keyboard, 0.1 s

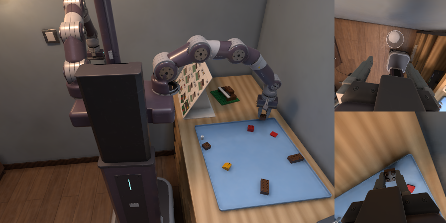R 492 828 1003, 4 99 11, 96 -1 -27, 30. L -452 689 1331, 0 100 0, 100 0 3, 94. Base. Camera 886, -2 62 79, 100 4 0

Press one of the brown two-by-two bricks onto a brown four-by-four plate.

R> a9 r6 w21 q2 x30
